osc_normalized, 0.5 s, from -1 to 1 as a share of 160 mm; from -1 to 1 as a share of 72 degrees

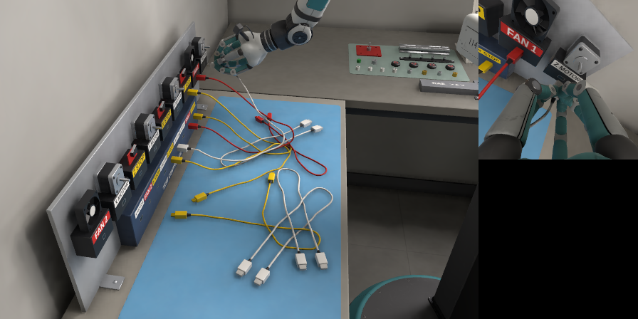R 620 -512 148, 85 -29 -45, -44 -86 -27, 7, tips 0 -9 142, 7 -2 141, 5 9 142, -3 15 145, -11 -12 144. Camera 723 708 688, -10 -80 -59, -99 14 -1

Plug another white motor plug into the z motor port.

[0.067, -0.020, 0.000, -0.009, 0.013, 0.000, 0.93, 0.000, 0.000, 0.000, 0.000, 0.000, 0.000, 0.000, 0.000, 0.000, 0.000, 0.000, 0.000, 0.000, 0.000, 0.000]
